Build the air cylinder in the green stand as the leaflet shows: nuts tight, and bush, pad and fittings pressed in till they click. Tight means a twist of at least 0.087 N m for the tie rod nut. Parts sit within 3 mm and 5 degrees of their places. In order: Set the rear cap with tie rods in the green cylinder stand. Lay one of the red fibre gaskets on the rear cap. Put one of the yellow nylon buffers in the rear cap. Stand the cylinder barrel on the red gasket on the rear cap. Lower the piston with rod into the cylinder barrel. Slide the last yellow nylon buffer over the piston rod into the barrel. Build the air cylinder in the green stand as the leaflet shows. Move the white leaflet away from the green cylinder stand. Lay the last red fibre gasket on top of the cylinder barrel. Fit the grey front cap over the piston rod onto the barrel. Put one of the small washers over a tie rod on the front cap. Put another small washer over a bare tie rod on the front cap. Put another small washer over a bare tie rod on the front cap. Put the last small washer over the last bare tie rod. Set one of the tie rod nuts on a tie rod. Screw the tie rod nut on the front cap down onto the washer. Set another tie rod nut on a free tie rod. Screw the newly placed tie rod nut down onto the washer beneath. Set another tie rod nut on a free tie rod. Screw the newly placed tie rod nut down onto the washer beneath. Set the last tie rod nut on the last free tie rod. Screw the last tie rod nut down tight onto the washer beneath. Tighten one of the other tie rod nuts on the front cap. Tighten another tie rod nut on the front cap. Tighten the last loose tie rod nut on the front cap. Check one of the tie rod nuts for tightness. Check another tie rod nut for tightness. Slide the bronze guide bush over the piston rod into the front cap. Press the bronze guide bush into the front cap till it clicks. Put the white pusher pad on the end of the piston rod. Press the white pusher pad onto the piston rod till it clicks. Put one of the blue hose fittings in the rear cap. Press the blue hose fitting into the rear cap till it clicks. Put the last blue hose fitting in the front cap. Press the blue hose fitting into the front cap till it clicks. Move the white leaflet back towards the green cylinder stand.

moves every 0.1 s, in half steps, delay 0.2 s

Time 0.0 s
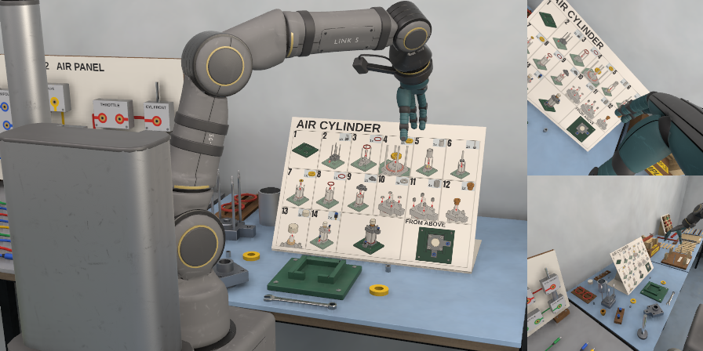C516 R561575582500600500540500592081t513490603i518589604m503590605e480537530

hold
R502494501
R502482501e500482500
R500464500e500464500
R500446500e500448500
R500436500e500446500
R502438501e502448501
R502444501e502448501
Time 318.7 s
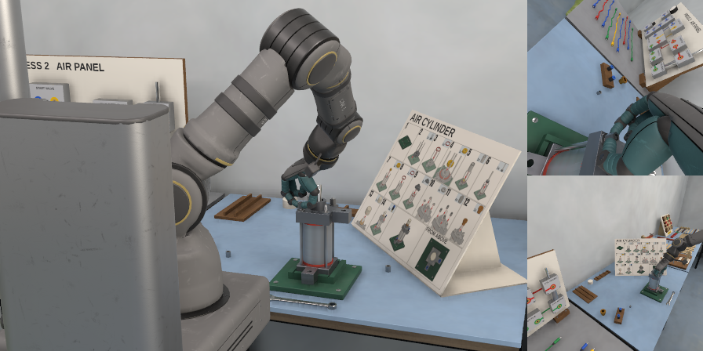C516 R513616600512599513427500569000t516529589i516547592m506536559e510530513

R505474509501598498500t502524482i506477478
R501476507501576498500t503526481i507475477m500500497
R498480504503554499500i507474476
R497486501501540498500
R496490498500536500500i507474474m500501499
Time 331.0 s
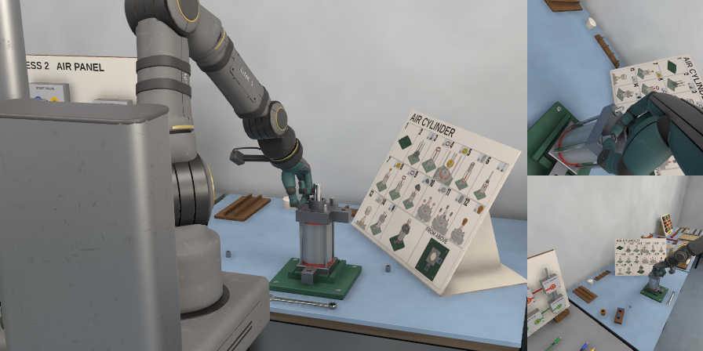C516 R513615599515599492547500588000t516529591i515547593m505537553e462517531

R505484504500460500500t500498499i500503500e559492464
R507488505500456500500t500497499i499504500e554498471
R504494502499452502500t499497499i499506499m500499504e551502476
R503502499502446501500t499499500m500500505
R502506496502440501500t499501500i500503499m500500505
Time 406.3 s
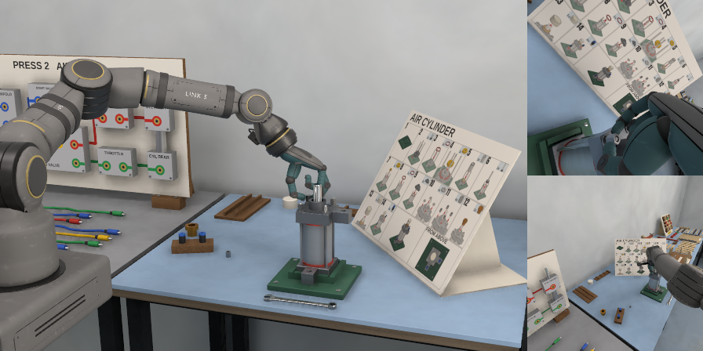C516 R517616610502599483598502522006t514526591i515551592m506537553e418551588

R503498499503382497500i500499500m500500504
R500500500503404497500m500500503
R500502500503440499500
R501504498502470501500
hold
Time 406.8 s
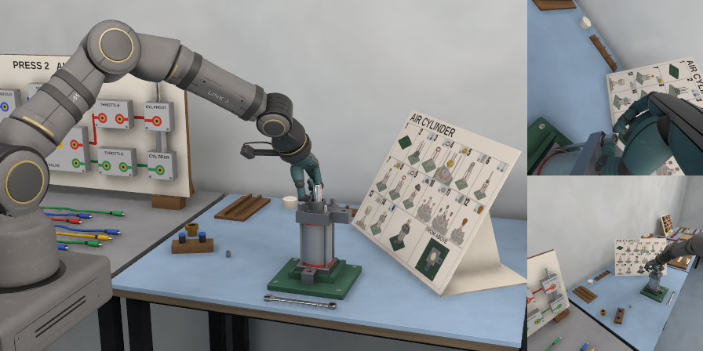C516 R518616610516598492542501591007t515525591i515554591m506536561e435536566

hold
hold
R500500500500498500500t500504500i501496501
R500500500500496500500
R500500500500492500500i501495500
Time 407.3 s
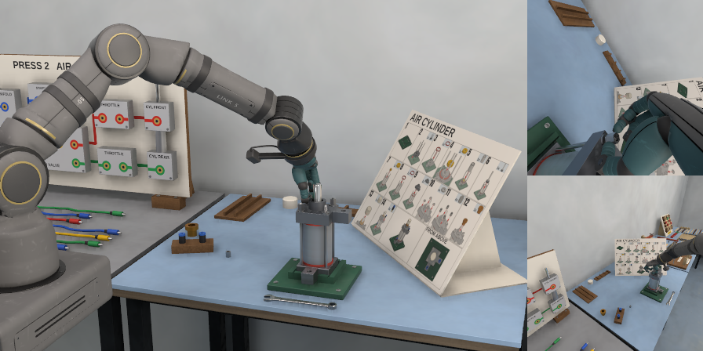C516 R518616610516599495530500595007t515525591i515553591m506536562e438537564

Ri500494500
Rt499498500
R502500501500502500500t500504497i501495497
R502498501500510500500t501515491i503487490m500500498
R502496501500526500500t503524484i505480482m500500497
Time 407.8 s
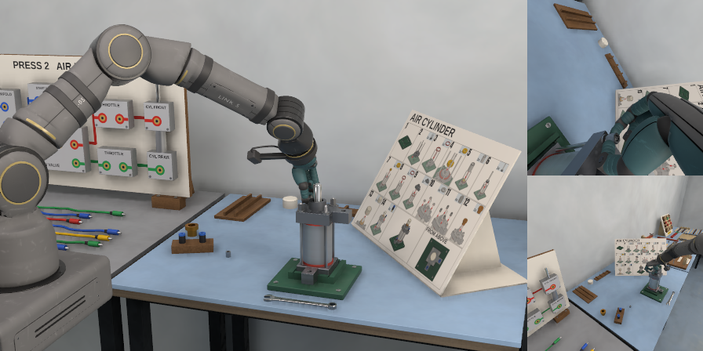C516 R518616610517598495527500596003t515526591i515547593m506536562e439537563

R502492501499560502500t503524483i505479481
R501490503497594501500t503525483i506477480m500500497
R499490502497620501500i506476479m500500497
R498492504498630499500
R497496501499636497500t502525482m500500497e407618630
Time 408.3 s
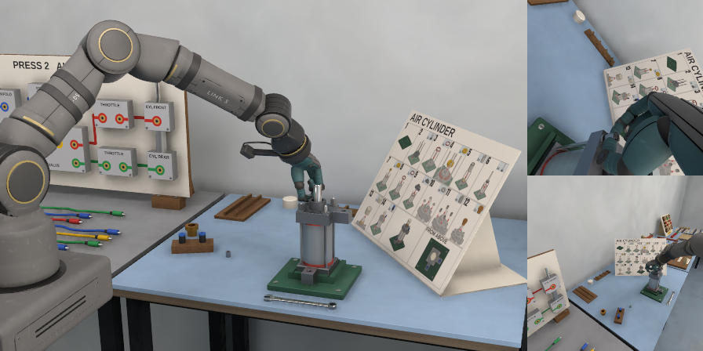C516 R518616610512599488561502579000t516529590i515547592m506536558e433536568

R496500498500638496500
R496502498498634495500
R497502497497624497500i507476477m500500498
R499502497496600498500
R501502498498574499500
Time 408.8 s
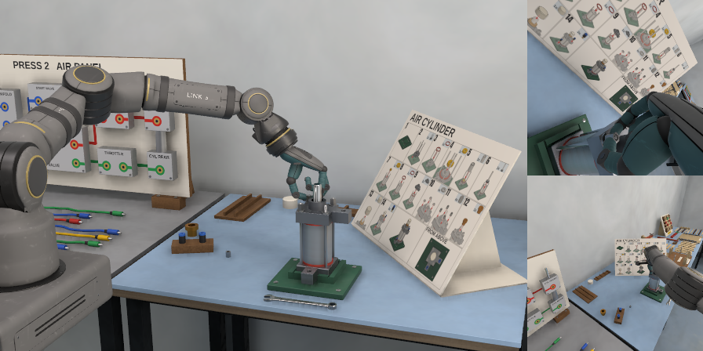C516 R517616610499599483600502502000t516530591i515547593m506536555e418557590

R501502498498544499500
Rt503524481m500501499
hold
hold
R499502497502498501500t502520486i505479482
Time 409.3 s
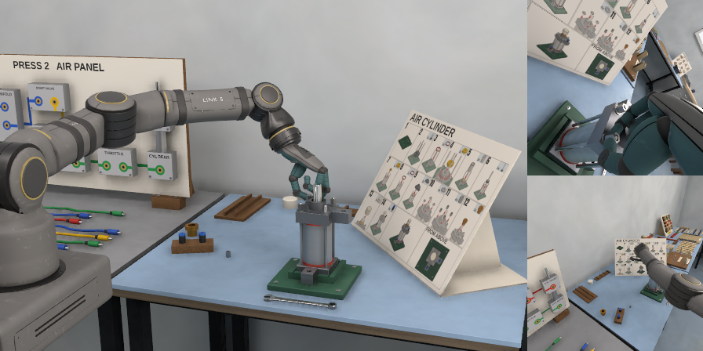C516 R517616610492598484588500452000t515530591i515547593m506537553e428568589

R499502497502490501500t501509495i502491494
R499502497502462501500t500499500i500501500
R498502499499430502500e437460519
R499498502500398500500t499498500i499502500
R500494504500380500500t499497500i499502500
R504490506502370501500t499495500i499506500m500499501
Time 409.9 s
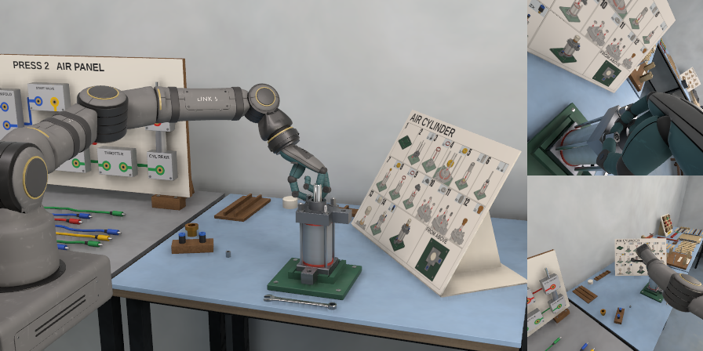C516 R517616609493599484593500463001t516529591i516548593m506537553e422565591

R505490504500366500500i499506499m500499505
R506494502500366500500t500499500i500504499m500499507e585386378
R504496500501368498500i500500499m500500507
R503498499502382496500
R501500498503404497500t499500500m500501503
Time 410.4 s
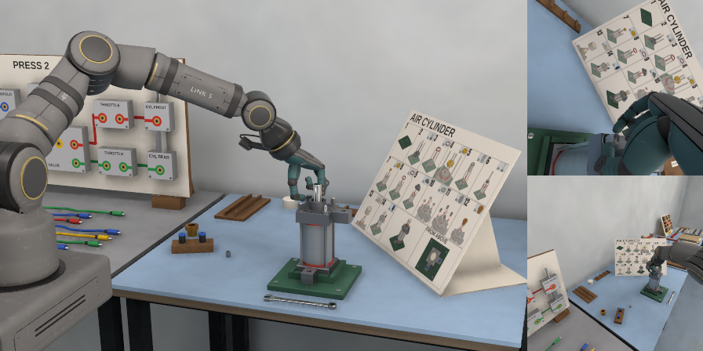C516 R518616610508599485581502558009t515524591i514555592m506536557e425540578

R501502498503440499500
R501502498502470501500
hold
Rt500501500
hold
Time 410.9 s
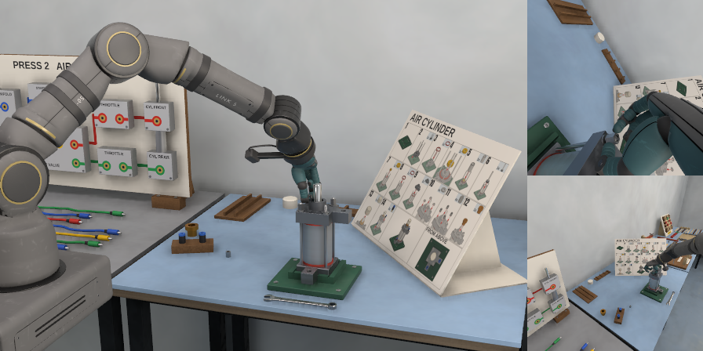C516 R518616611517598494531500595008t514525591i515554592m506537562e438536563

Rt500502500i500497500
R500500500500498500500t500504500i501494500
R502502501500496500500
R502502501500494500500i501494500
R502502501500494500500i500499499
Rt500502498i501496498
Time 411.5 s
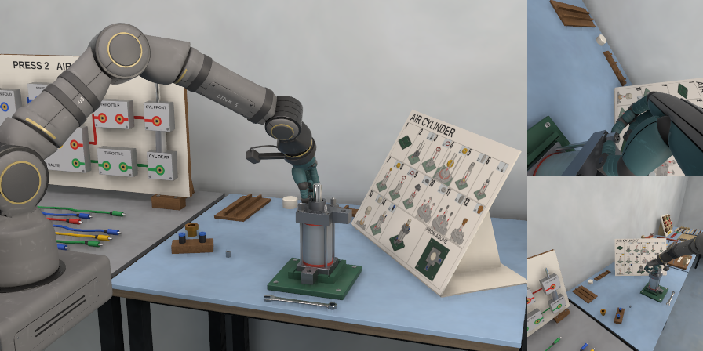C516 R518616610517598495529500596004t515527591i515550592m506537562e438536563

Rt501512492i503487491m500500498
R503498499500510500500t502521485i505479484m500500497
R503494499500524500500t503523484i506478481
R504490502499558502500t502524484i506477481m500500497e459490535
R503490503499592502500e432500567
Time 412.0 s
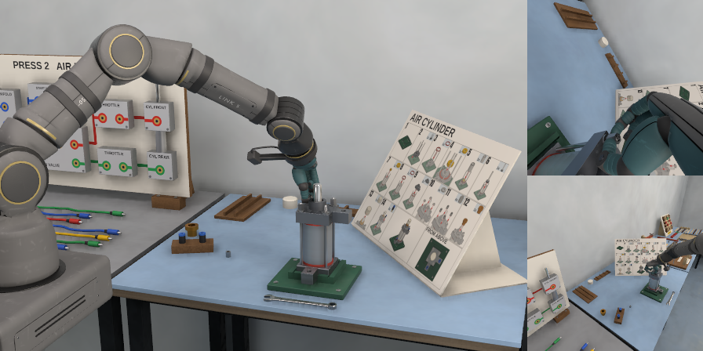C516 R518616610517598495528500596001t516528590i515548592m506537560e439537563

R500492504499618502500t501524482i506476479m500500497e408526602
R498494504500630500500
R497496501499634497500m500500497
R497500497498638495500
R495502496498634495500
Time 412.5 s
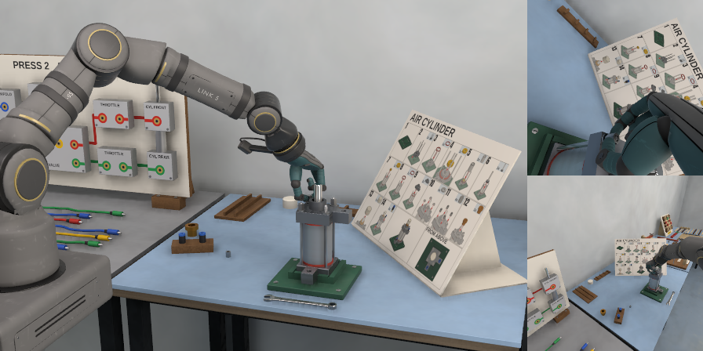C516 R518616610508599486580502560001t517529591i515547593m506537556e426540577

R498502495497626497500i506476478m500500498
R500502496498602499500
R501502498498576499500
R501502498500546500500
R501500498500522500500
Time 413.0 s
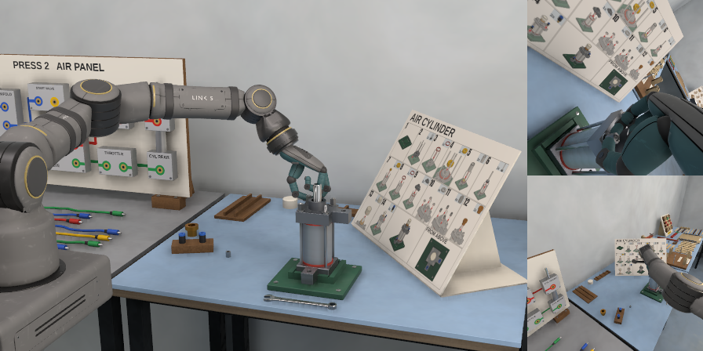C516 R517616609494598483595500470000t517529591i515547593m506537553e422565591

hold
hold
R501502498502496501500t500521485i505478481m500501500
R499502497502488501500t500510495i502489494
R499502497502462501500t500499500i500501500m500499500e455482518
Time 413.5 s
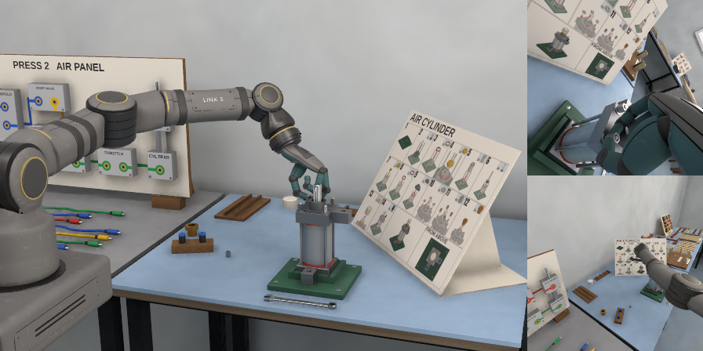C516 R517616609492598484588500452000t517529591i515547593m506537553e428568589

R498502499500430500500m500499500
R501496503500398500500t500498500i500503500
R501492507500380500500t500497500i500503500
R504490506501370503500t500495500i500505500m500500501
R505490504500368500500t498496500i499505499m500500505
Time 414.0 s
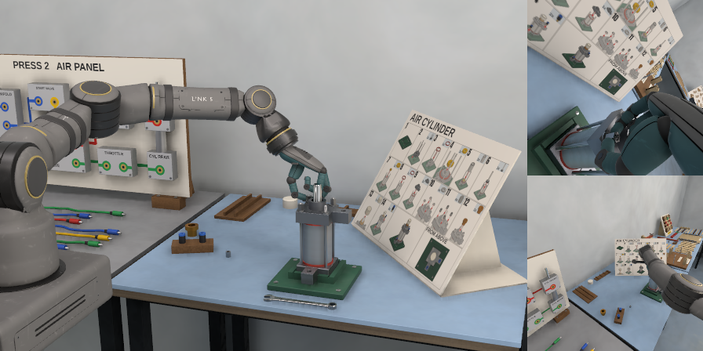C516 R517616609497598483599500485002t517528591i515549593m506537553e419562591

R504494500500366500500t498499500i499503499m500500507e585386378
R504496500501368498500m499500507
R503500499503382497500t499501500
R503500499505404498500m500500503
R500502500503440499500i500499500
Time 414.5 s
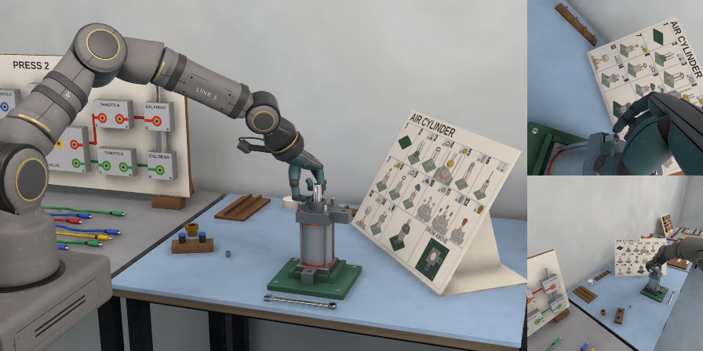C516 R518616610511598486569502573008t516525591i515554592m506536559e429537573

R500502500502470501500m500500501
R500502500t499500500
hold
hold
R501500498500498500500t499502500i500498500
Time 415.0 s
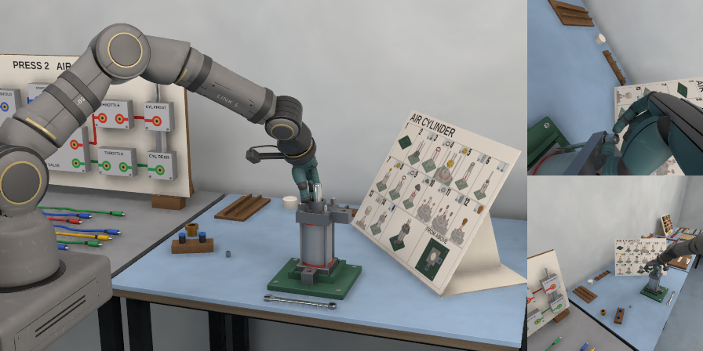C516 R518616611517598495530500595008t515525591i515554592m505536562e438536563

R500500500500494500500t500504500i501495500
R500500500500492500500i501495500
Ri501495500
Rt499503500i500495500
R502500501500502500500t499499499i500499499
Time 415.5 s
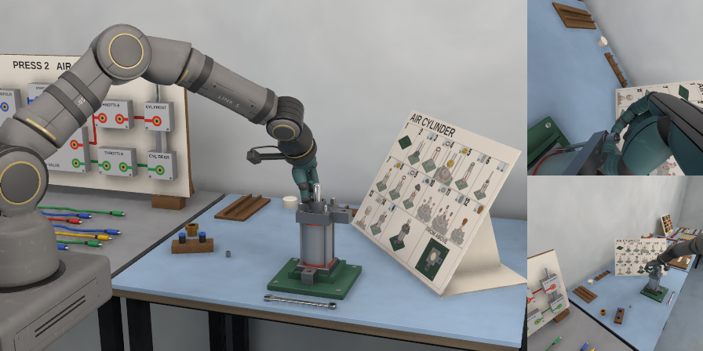C516 R518616610517599495528500596004t515527591i515550592m505536562e439537563

R503498499500510500500t500509495i502490494m500500499
R504496500500526500500t502519488i504483486m500500497
R504492502499560502500t503525482i505478480e457490538
R503490503497594501500t503524483m500500497e430502572
R498492504497620501500t503525483i505476480m500500497e404528607
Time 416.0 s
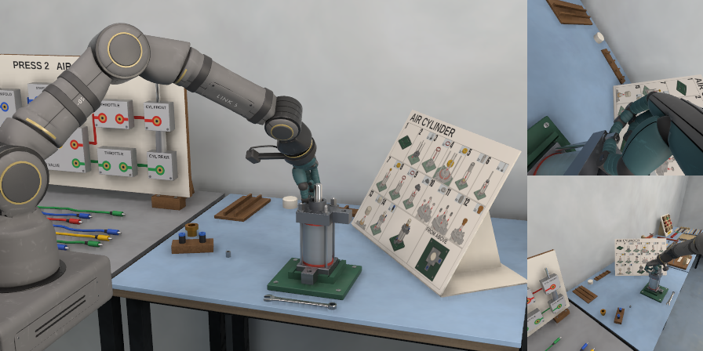C516 R518616610516599494535500594001t516529590i516548592m505536560e438536563

R498494504498630499500e399572624
R497496501499636497500t502524482i506476479m500500497
R496500498500638496500
R496502498498634495500
R497502497497624497500m500500498
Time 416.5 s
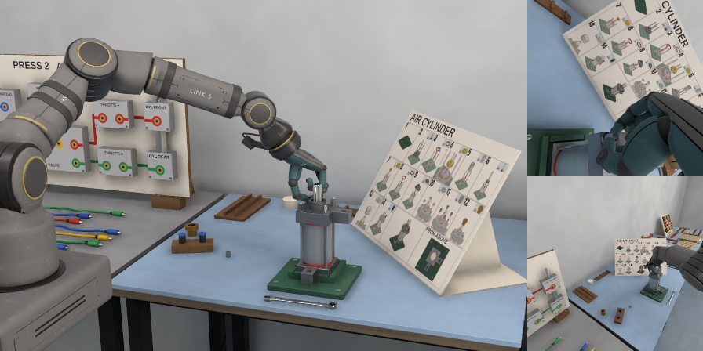C516 R518616610503599483595503531000t517530591i515547593m505536556e421545583

R499502497496600498500
R501502498498574499500
R501502498498544499500i506476478m500501499
hold
hold
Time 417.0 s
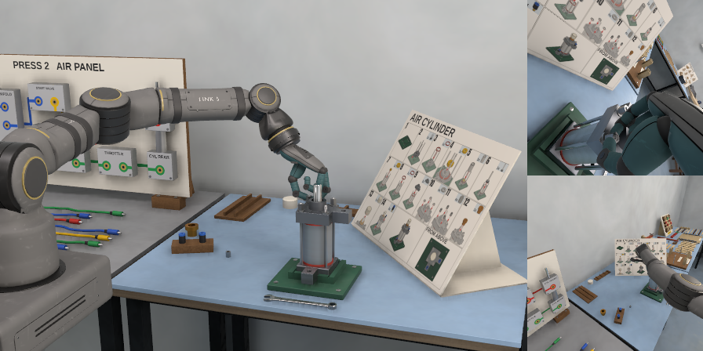C516 R517616609493598484591500460000t516530591i515547593m505536554e425567590

hold
R501502498501498503500t502520486i505479482
R499502497502488501500t500508496i501491495
R499502497502462501500t500499500i500501500
R498502499502430501500e435458520
R499498502499400502500t500498500i500502500
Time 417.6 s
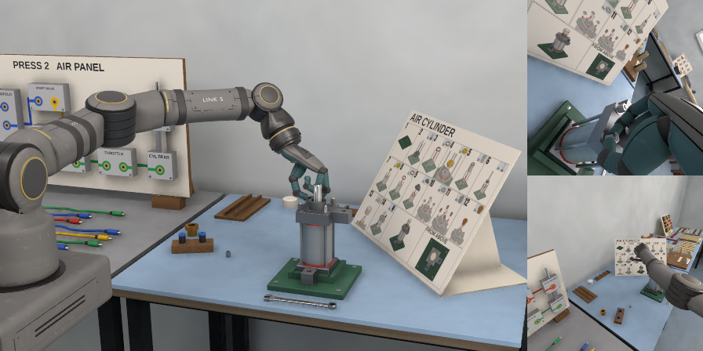C516 R517616609492598484589500454000t516530591i515547593m505537553e427568589

R502494505500380500500t500497500i500503500
R504490506500370500500t499495500i499506500m500500501
R505490504500366500500i500506499m500499504
R504494502500366500500t499499500i500503499m500500505e585386378
R504496500501368498500m500500505
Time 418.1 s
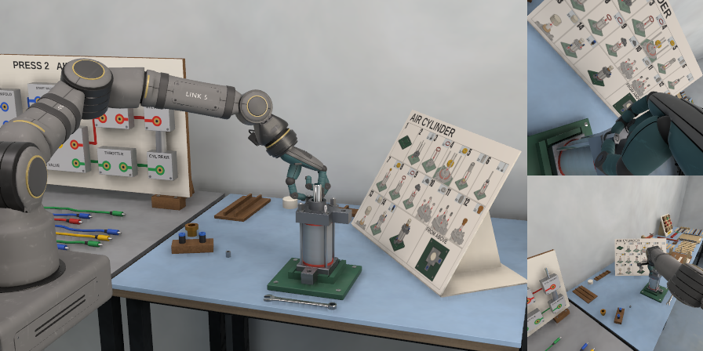C516 R518616610502599483597501522006t516526591i515551593m505537553e418551588

R503498499503382497500t499501500m500500505
R503500499503404497500i500499500m500500504
R501502498503440499500
R501504498502470501500m500500502
hold
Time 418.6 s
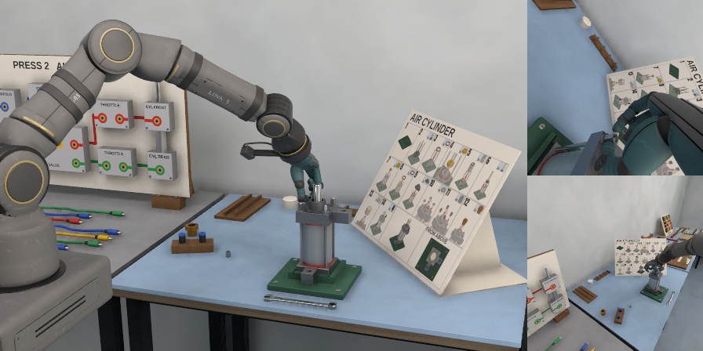C516 R518616610516598492542501591008t515525591i515554592m505537561e436536565

hold
R500500500
hold
hold
Rt499501500
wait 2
R501500503500498500500t499504500i500495500
R501500503500494500500t500504500
R501500503500492500500i500495500
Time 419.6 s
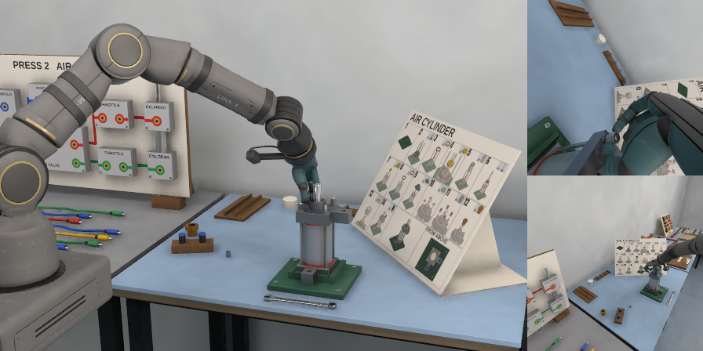C516 R518616610516599495530500595007t515525591i515554592m505537562e439537563

Rt500498500i501494500
hold
R502500501500500500500t500504497i501496497
R503498499500510500500t501515491i503488490m500500498
R503494499500526500500t503524485i505481483m500500497
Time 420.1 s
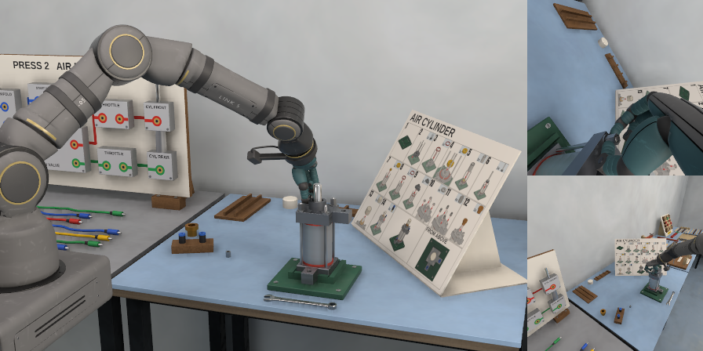C516 R518616611517599495527500596004t515526591i516547593m505537562e439537563

R504490502499562502500t502524485i505479483
R501488503497596501500i505479482m500500497e428500571
R498492504497620501500t502524483i506478480m500500497e404528607
R497494503498630499500t502524482i506478479e396572630
R497496501500636496500m500500497
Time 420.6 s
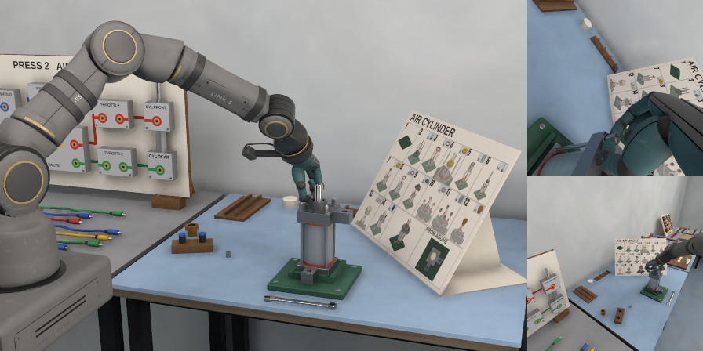C516 R518616610514599491547501588001t516528591i515547592m505537560e434536567

R496500498500638496500
R497500497498634495500
R497500497497624497500m500500498
R499500497496600498500
R500500500498574499500
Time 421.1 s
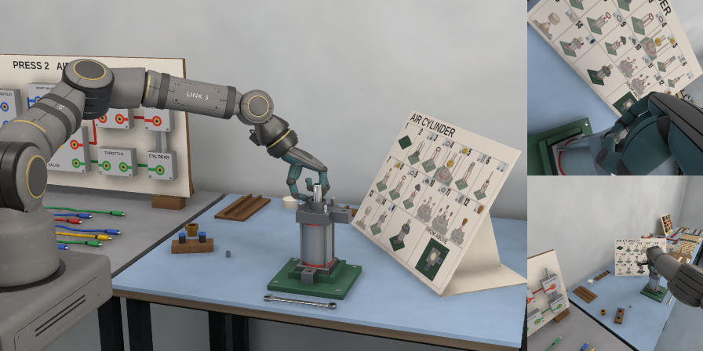C516 R517616610499599483600501501000t517529591i515547592m505537556e418557590

R500500500500542500500t501522483m500501498
R500500500500520500500
hold
hold
hold
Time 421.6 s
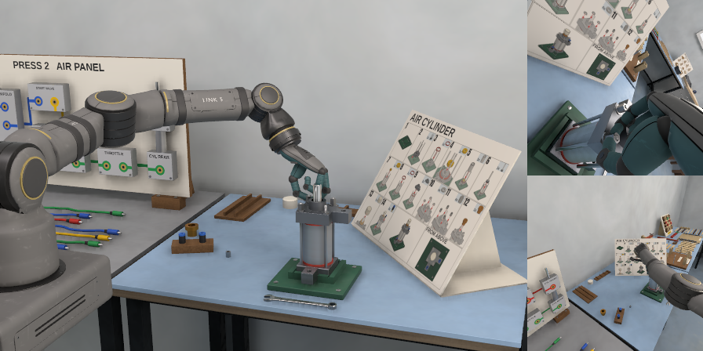C516 R517616610492598485588500453000t517529590i515547592m505537553e428568589

R500500500500498500500t500514492i503486490
R498500499500488500500t500501499i500498499
R498500499501462503500t500499500i500501500
R498500499501430503500t500498500i500502500e437458519
R501496503501398503500t500498500i500502500
R500494504500380500500t500497500i500503500
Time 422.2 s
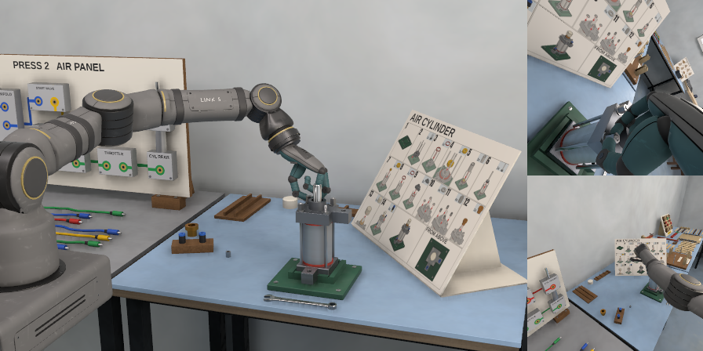C516 R517616610493598484591500459002t517529590i515548593m505538553e425567590

R504492506500370500500t499496500i499506499m500499503
R505492504500368500500t498498500i499504499m500500505
R506494502501366498500m500500505
R503496499501368498500m500500505e598426374
R503498499503382497500m500500504
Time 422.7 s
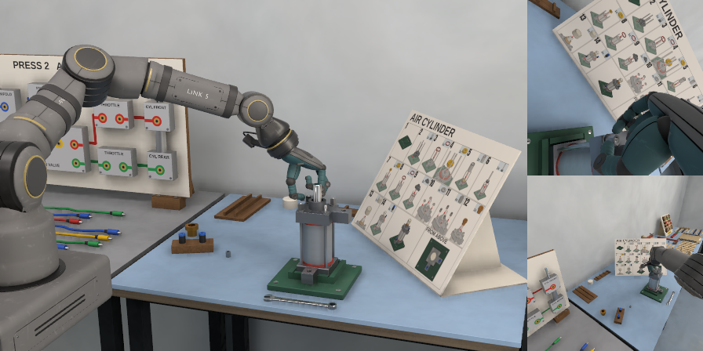C516 R518616610504599483595502532008t516525590i515553592m505537554e421545584

R501500498503404499500m500499504
R501502498503440499500
R501502498502470501500i500499500
Rm500500501
hold
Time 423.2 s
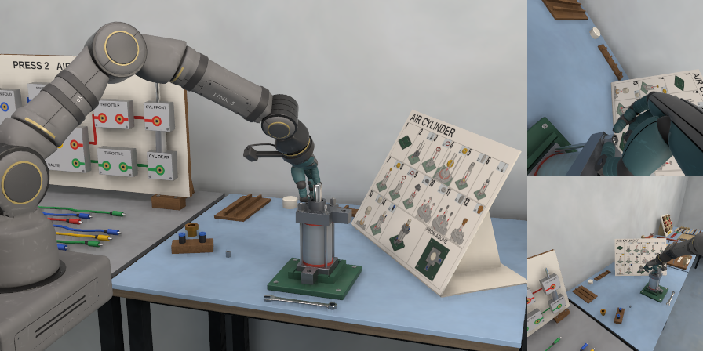C516 R518616611516598493534501594008t515525590i515554592m505537561e437536564

hold
R501502498500498500500t500504500i501495500
R501502498500494500500
R500502500500492500500i501495500
Rt499503500i500495500
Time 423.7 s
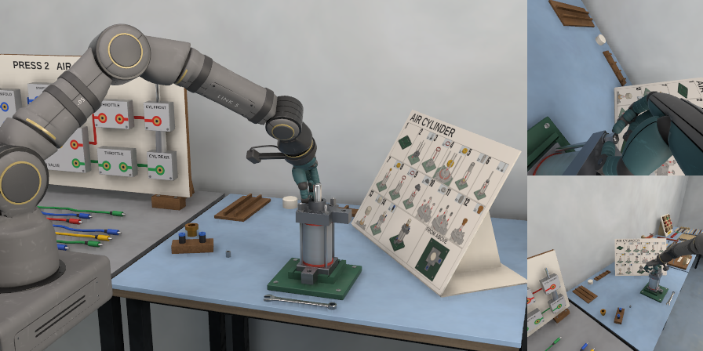C516 R518616611516598495530500595005t515526590i515551592m505536562e439537563

Rt499502498i500495497
R502500501500502500500t501513492i503487491m500500498
R503498499500510500500t502522485i505480483m500500497
R503494499500526500500t503524483i506479481
R502492501499560502500t502524484i505478482m500500497
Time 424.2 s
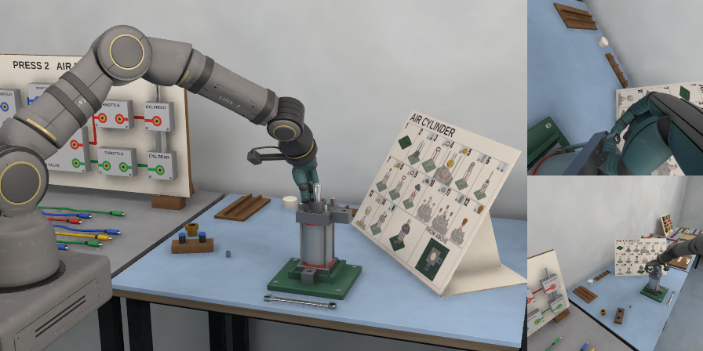C516 R518617611517599495527500596002t516528590i515547591m505536562e439537563

R501490503497596501500i506477482m500500497
R498492504497620501500t502524483i506477480e406528608
R498494504498630499500i506477479m500500497e396572630
R497496503499636497500t501524482
R496500500500638496500
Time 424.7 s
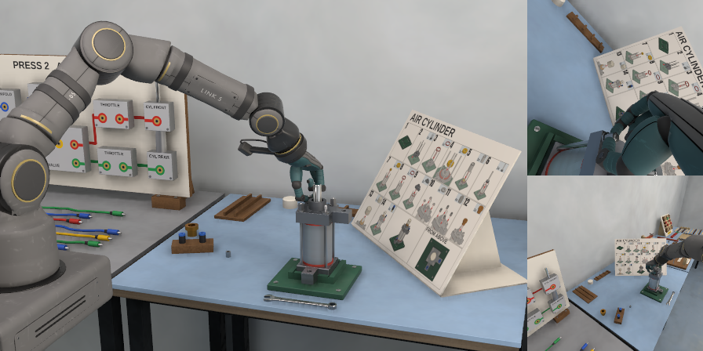C516 R518616610509599486575502566000t517529590i515547592m506537557e430537572

R496502498498634495500m500500498
R498502499497624497500
R499502497496600498500
R500502500498574499500m500501499
R500502500498544499500
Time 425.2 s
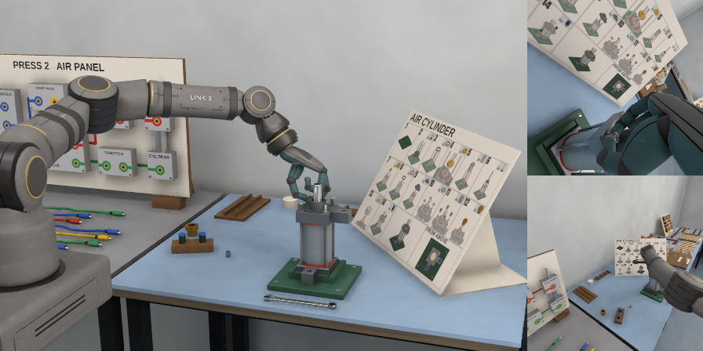C516 R517616610495599484597501475000t517530591i515547593m506537554e420562591

hold
hold
hold
R499502497502496501500t502520486i505480483
R499502497502488501500t501508496i502491495
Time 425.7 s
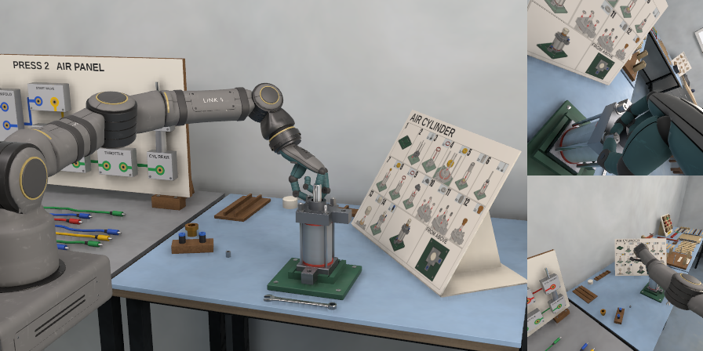C516 R517616610492598484588500452000t516530591i515547593m506538553e428568589

R498502499502462501500t500499500i500501500
R500502500499432502500e438464517
R500498504499398502500t499498500i499502500
R502494505499380502500t499497500i499503500
R502492505500370500500t499495500i499506500m500500501
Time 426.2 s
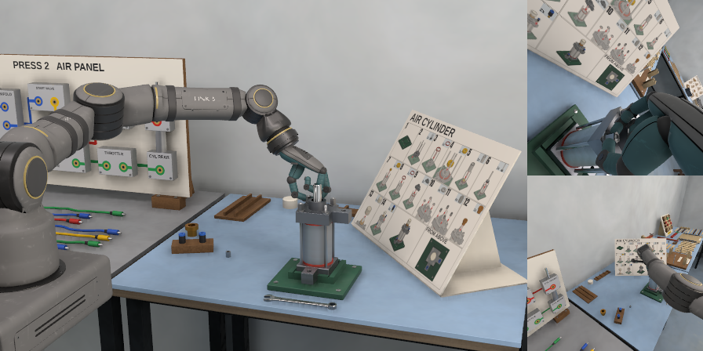C516 R517616610495598483597500476002t516528591i516548592m506538553e422565591

R505490504500368500500t499496500i499506499m500499504
R504494502501366498500t499499500i499503499m500500505
R504496500501368498500m500500505e600424373
R503498499503382497500i500499500m500500505
R501500498503404499500m500499504
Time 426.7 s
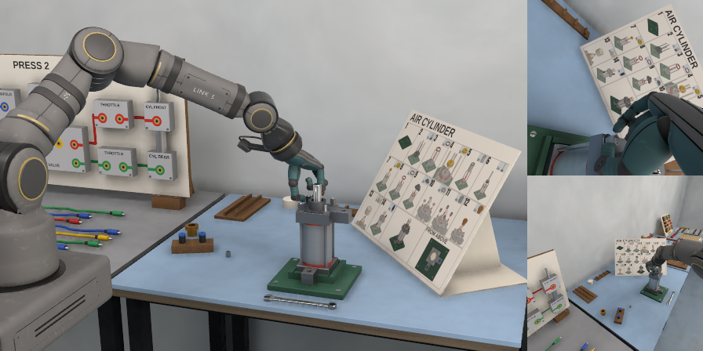C516 R518616610508599485581502558009t515524591i514555592m506537556e425540578

R501504498503438499500
Rm500500502
hold
hold
hold
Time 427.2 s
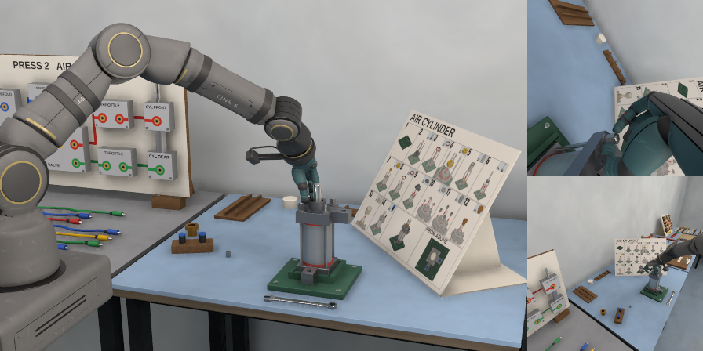C516 R518616611517598494531500595008t515525591i515554592m506536562e438536563

hold
R500500500500498500500t499502500i500497500
R500500500500494500500t500504500i501495500
Ri501495500
R502500501499494502500i501495500
Ri500495500
R502498501500500500500t500503497i501495497m500500499
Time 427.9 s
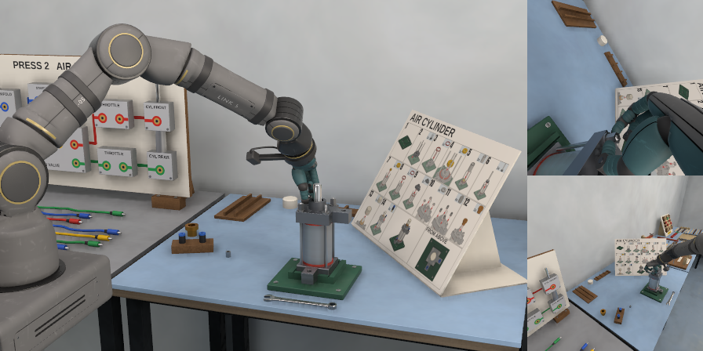C516 R518617610517598495528500596004t515527591i515550592m506537562e439537563

R503496499500510500500t501514491i503487490m500500498
R503494499500526500500t502522484i505480482m500500497
R504490502500560500500t502524483i505479481
R501490503499596502500t503525482i506477480m500500497
R498492504500620500500e405528605
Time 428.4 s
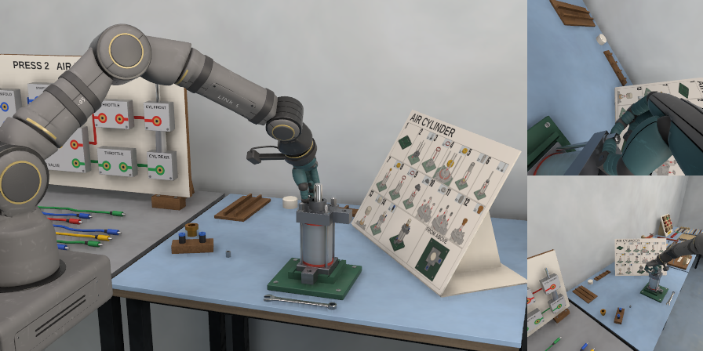C516 R518617611516598494530501595002t516528590i515547592m506537561e438537563

R497494503500632500500t505525481i506476480m500500497
R496496500499636497500
R497498497498638495500
R497500497498634495500t506525480m500500497
R497502497497624497500
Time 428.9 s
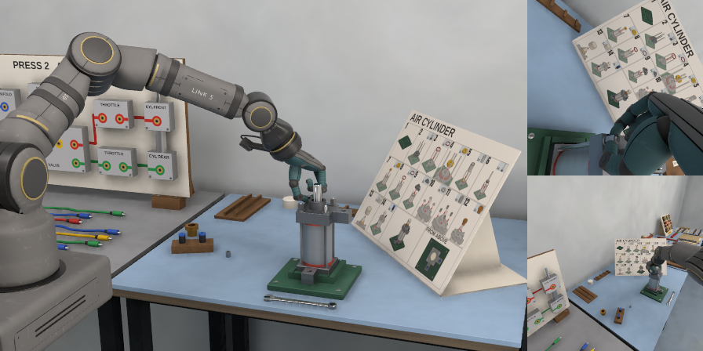C516 R518616610504599484591502541000t513529591i516546592m506537557e421545583

R499502497498600499500
R499500497498572499500
R501500498498542499500m500501499
hold
Rt505523483i505480483m500501499
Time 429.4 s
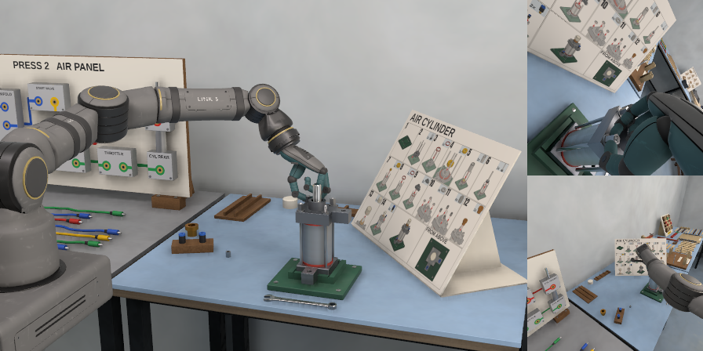C516 R517616610493599484591500459000t513529591i516546592m506537554e425567590

Rt505519487i504483487m500501498
Rt504515490i503486491
Rt503510494i502491494
Rt501504498i501496498m500500501
R500500500500494500500t499500500i500501500
R500500500500476500500t499499500
